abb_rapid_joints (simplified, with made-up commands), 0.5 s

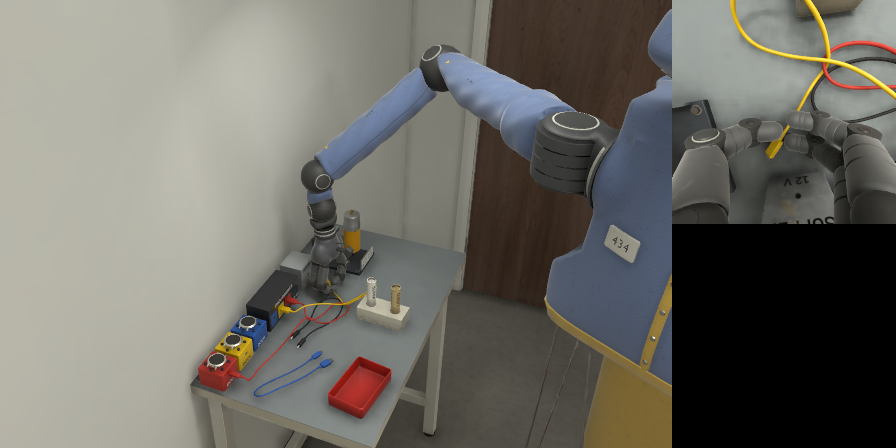R joints 91 113 -126 99 -58 -1 59, 198 -841 4, -4 10 -99, 96 27 -1, 2, tips 0 -13 157, 15 12 159, -15 11 159. Torso joints 832. Base. Camera 1133 431 1243, -50 -67 -54, -79 61 -2
MoveAbsJ [90.7,112.8,-126.2,98.7,-58.2,-0.5,58.8], v10, fine, tool0;
g_MoveTo 2.1;
Set_thumb [0.0,-13.2,157.2];
Set_index [15.2,11.6,159.0];
Set_middle [-15.2,11.1,159.1];
Set_torso [832.4];
Set_base [0.0,0.0,0.0];

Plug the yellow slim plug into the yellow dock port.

MoveAbsJ [90.8,112.3,-126.4,98.4,-58.0,-0.4,59.0], v10, fine, tool0;
g_MoveTo 5.7;
Set_thumb [0.0,-14.6,159.0];
Set_index [15.2,14.4,160.7];
Set_middle [-15.2,13.5,159.7];
